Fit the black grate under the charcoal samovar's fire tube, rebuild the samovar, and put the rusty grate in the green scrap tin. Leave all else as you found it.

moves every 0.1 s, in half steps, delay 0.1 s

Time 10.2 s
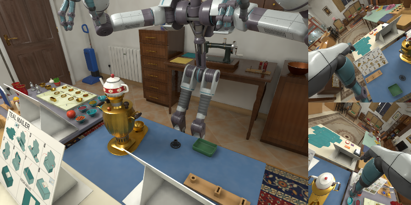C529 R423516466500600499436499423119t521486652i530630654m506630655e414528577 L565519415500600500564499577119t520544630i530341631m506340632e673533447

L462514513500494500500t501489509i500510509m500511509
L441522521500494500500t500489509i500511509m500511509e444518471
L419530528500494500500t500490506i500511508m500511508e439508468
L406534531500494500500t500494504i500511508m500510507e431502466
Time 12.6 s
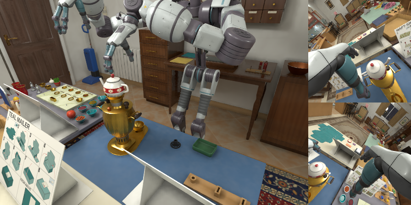C529 R406521482500600500447500415119t521486652i530630654m506630655e410534596 L458559453501600501552499585119t521521648i530363650m506363651e575539435

R500500500 L465534510
L482534506
L494524502
L498512501
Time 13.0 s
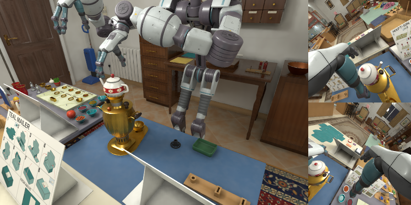C529 R405521483500600500448500414119t521486652i530630654m506630655e410534598 L449565456500600500551500586119t521521648i530363650m506363651e567542438

hold
hold
hold
L497508500
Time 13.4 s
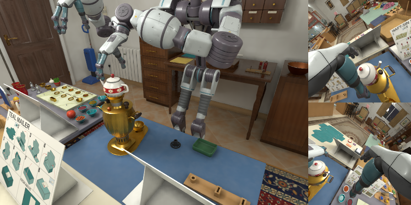C529 R405521483500600500448500414119t521486652i530630654m506630655e410534598 L449567456500600500552500586119t521521648i530363650m506363651e568543438

L494518499
L490538500
L489554498
L492560499e502524506
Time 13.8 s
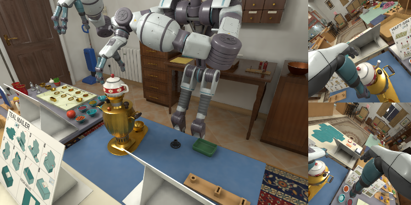C529 R405521483500600500448500414119t521486652i530630654m506630655e410534598 L447572456500600500552500586119t521521648i530363650m506363651e567545439

L496558501e505520504
L500552500
L500548500t500499501i500503501m500502501
L500532500t500495503i500506503m500505503
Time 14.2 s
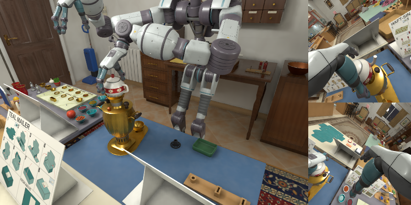C529 R405521483500600500448500414119t521486652i530630654m506630655e410534598 L447584456500600500552500586119t521521648i530363650m506363651e568550440

L500516500t500492504m500509503
Lt500495503i500504503m500505503
Lt500496502i500504502m500504501
Lt500496502i500505502m500504501
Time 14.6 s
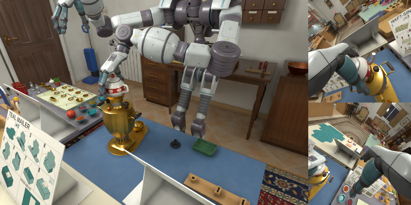C529 R405521483500600500448500414119t521486652i530630654m506630655e410534598 L446587456500600500552500586119t521515651i530369653m506370654e569553440

Lt500495501i500505501m500505500
Lt500496501i500505501m500505500
Lt500496501i500504500m500505500
Lt500494501i500504500m500505500
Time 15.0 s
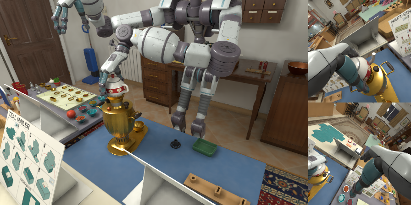C529 R405521483500600500448500414119t521486652i530630654m506630655e410534598 L447587456499600500552500586113t521510653i530376655m506376654e569553440

Lt500494500i500504500m500505500
Li500504500m500505500
Lt500501500i500504500m500505500
Li500503500m500505500
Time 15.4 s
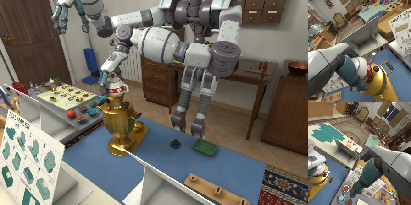C529 R405521483500600500448500415119t521486652i530630654m506630655e410534598 L447587456499600500552500586101t522504653i530382655m506382654e569553440

Li500503500m499500500
Li500503500m500499500
Li500503500
Li500503500
Lt500495501i500502500m500502500
Lt500483502i500509501m500506500
Lt500472502i500516501m500510500
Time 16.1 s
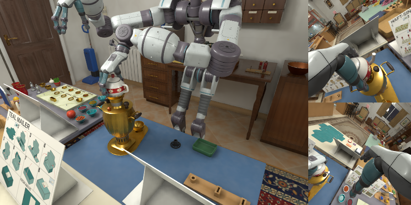C529 R405521483500600500448500414119t521486652i530630654m506630655e410534598 L446587456499600500552500586100t522505654i530387655m506383654e569553440

Lt501470501i500519500m500510499
Li500520500m500511500
hold
L500500500
L500500500499500498500m500511499
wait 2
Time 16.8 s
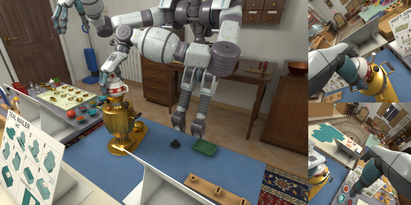C529 R405521483500600500448500414119t521486652i530630654m506630655e410534598 L447587456500600500552500586095t522501654i530388655m506385655e569553440

L500492500
L503482500
L513464498
L530454493
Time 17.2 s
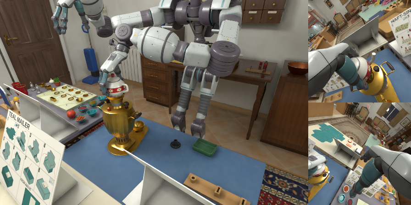C529 R405521483500600500448500414119t521486652i530630654m506630655e410534598 L447586456500600500552500586095t522502654i530388655m506385655e569552440

L558456487e549480479
L585472484e574488473
L603486479t501472500i499518499m501511499e596496472
L609500477e605502477
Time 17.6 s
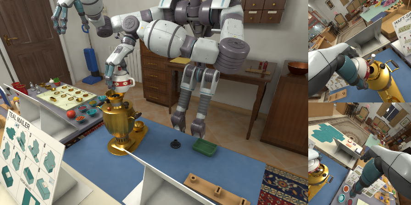C529 R405521483500600499448499414119t521486652i530630654m506630655e410534598 L457578454500600499552501586092t522500654i531390655m505386654e578549436

L608510475e611502483
R500500500t500501501i500499501m500498500 L605520475e615504490
R504510499i500499500m500499500 L604534476e615510495
R509514496t500510503i500494502m500496501 L598540475e614508500
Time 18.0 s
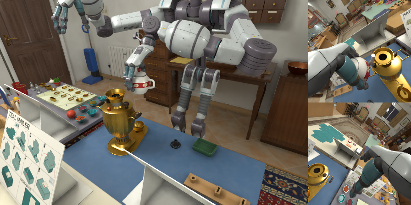C529 R405521482500600500448500414119t521486652i530629654m506630654e410534598 L480581449500600500552501586092t522500654i531391655m506386654e601550433

R522536486t500503501i500499500m500499500 L594556476e610512508
R535554480t500505502i500501500m500499500 L585566474e605512515
R549572472t500509502i500496501m500497500 L577578476e595514517
R555582467t500498500i500503499m500499500 L567584476e586514519
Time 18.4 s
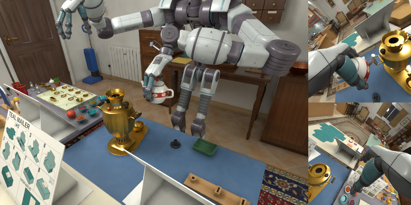C529 R410528480500600499448499414113t521492654i530623656m506628655e410537597 L499592443500600500552500586092t522500654i531391655m506386654e624552434

R560586463 L555590477e570516521
R564582463t500493498 L545596477e558520522
R566582461502498499500 L533604478e541526522
R566580461 L523606481e526530518
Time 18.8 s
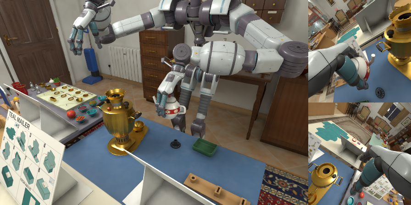C529 R422545473500600500448500415114t521491653i530626655m506626655e413546593 L511611438500600500552500586092t522500654i531391655m506386654e640556438

R568578460 L507606480e509532516
R569578459 L496608481e493538515
R569572459 L480604483e477544512
R569572459 L468602484e461548511
